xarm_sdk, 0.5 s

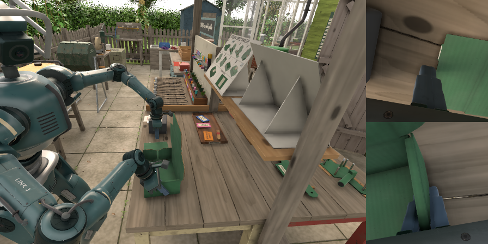R 514 -108 24, 54 5 -84, 10 -100 0, 9. L 476 281 33, 1 -1 -100, 8 -100 1, 0. Base. Camera 498 -664 648, 11 87 -48, 99 -10 5
right.set_servo_cartesian([514.1, -107.8, 24.1, -179.8, -32.6, 5.4])
right.set_gripper_position(70)
left.set_servo_cartesian([475.8, 280.7, 33.2, 179.5, -0.3, 4.4])
left.set_gripper_position(0)
base.move(0.0, 0.0, 0.0)

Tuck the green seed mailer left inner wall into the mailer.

right.set_servo_cartesian([517.5, -109.7, 13.0, -180.0, -34.0, 5.0])
right.set_gripper_position(0)
left.set_servo_cartesian([469.5, 274.4, 8.9, 179.6, -0.3, 5.2])
left.set_gripper_position(1)
base.move(0.1, 0.1, 0.0)
